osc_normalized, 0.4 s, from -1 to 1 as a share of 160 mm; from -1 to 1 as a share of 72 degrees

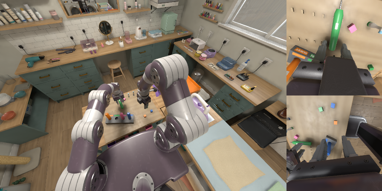R 343 -189 237, 1 0 -100, -97 -26 -1, 44. L 551 -37 78, 0 0 -100, 0 -100 0, 44. Base. Camera 9 -32 868, 53 -25 -81, -42 -91 0

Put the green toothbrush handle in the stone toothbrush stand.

[0.000, 0.000, 0.000, 0.000, 0.000, 0.000, 0.07, 0.001, 0.007, -0.167, 0.000, 0.000, 0.000, 0.07, 0.000, 0.000, 0.000]
